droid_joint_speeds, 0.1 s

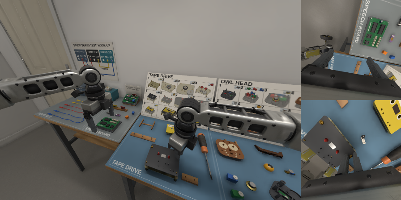R joints 89 16 -93 100 88 -87 -162, 393 -4 56, 0 0 -100, 91 -42 0, 14. L joints 107 72 -100 111 97 -94 -53, 394 339 132, 0 0 -100, 100 -2 0, 102. Torso joints 357. Base. Camera 126 28 436, 83 27 -49, 31 -95 0

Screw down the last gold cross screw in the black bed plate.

[0.00, 0.00, 0.00, 0.01, -0.01, 0.00, -0.02, 1.00, 0.00, 0.00, 0.00, 0.00, 0.00, 0.00, 0.00, 0.07, 0.000, 0.000, 0.000, 0.00]
